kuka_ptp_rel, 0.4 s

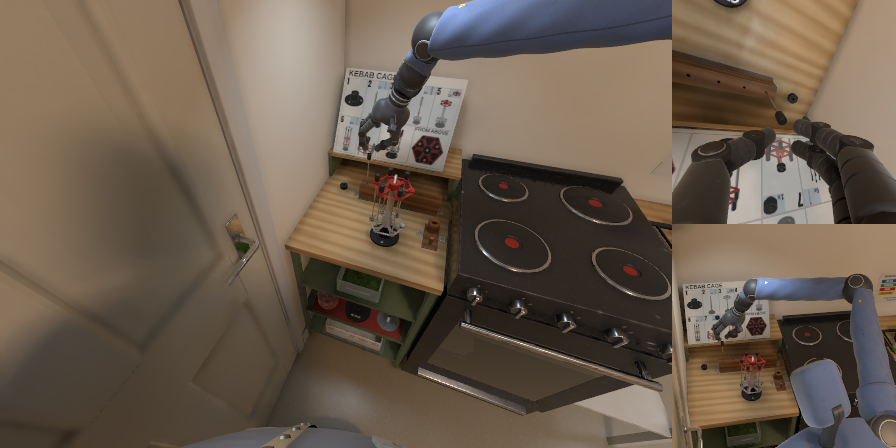R joints 115 22 -119 86 -47 17 70, 950 2 222, 26 32 -91, -6 95 32, 20, tips 0 -22 177, 15 21 178, -15 21 178. Torso joints 658. Base. Camera 137 7 655, 69 10 -71, 15 -99 0

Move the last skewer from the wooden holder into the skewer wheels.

PTP_REL {A1 -1.33, A2 -0.13, A3 -0.93, A4 0.40, A5 1.55, A6 -1.47, A7 0.18}
GRIP(6.4)
SET_thumb({thumb_x 0.0, thumb_y 7.8, thumb_z 0.2})
SET_index({index_x 0.0, index_y -7.4, index_z 0.0})
SET_middle({middle_x 0.0, middle_y -8.1, middle_z 0.1})
